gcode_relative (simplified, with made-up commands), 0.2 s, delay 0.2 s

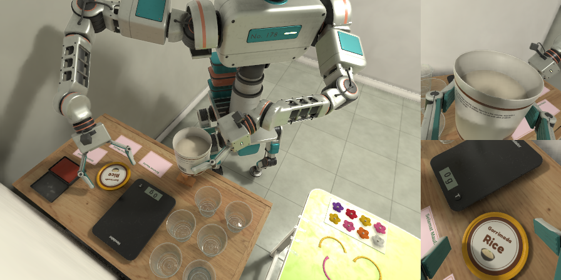R 465 -658 29, 52 24 -82, 42 -91 0, 138. L 543 -402 180, 17 -95 -27, -99 -17 0, 101. Camera 942 -460 752, -60 18 -78, 24 97 4

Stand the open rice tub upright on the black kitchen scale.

T1 G91 G1 X5.1 Y19.9 Z40.4 A0.4 B-0.2 C2.6 S140.3
T2 G91 G1 X0.0 Y0.0 Z0.0 A0.0 B0.0 C0.0 S97.3
